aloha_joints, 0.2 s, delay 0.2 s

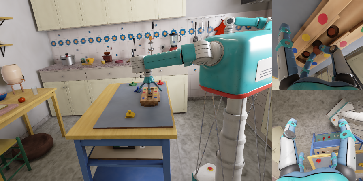R joints 74 95 -52 120 111 -98 -44, 349 -381 311, 0 0 -100, 0 100 0, 126, tips 0 -73 123, 72 0 123, 0 72 123, -72 0 123. L joints 63 59 -70 93 -98 80 11, 483 302 75, -1 0 -100, 81 -58 0, 17, tips 0 15 123, 86 0 116, 0 -16 123, -90 0 114. Torso joints 522. Base. Camera -527 936 518, 84 -43 -34, -48 -87 -9
[1.105, 1.027, -1.219, 1.624, -1.707, 1.393, 0.194, 0.13, 0.000, 0.015, 0.123, 0.086, 0.000, 0.116, 0.000, -0.016, 0.123, -0.090, 0.000, 0.114, 1.283, 1.652, -0.906, 2.100, 1.931, -1.715, -0.762, 1.00, 0.000, -0.073, 0.123, 0.072, 0.000, 0.123, 0.000, 0.072, 0.123, -0.072, 0.000, 0.123, 0.522, 0.000, 0.000, 0.000]

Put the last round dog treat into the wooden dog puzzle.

[1.089, 1.007, -1.266, 1.603, -1.735, 1.339, 0.199, 0.02, 0.000, 0.012, 0.122, 0.086, 0.000, 0.116, 0.000, -0.011, 0.121, -0.090, 0.000, 0.114, 1.284, 1.653, -0.905, 2.100, 1.932, -1.716, -0.762, 1.00, 0.000, -0.073, 0.123, 0.072, 0.000, 0.123, 0.000, 0.072, 0.123, -0.072, 0.000, 0.123, 0.522, 0.000, 0.000, 0.000]
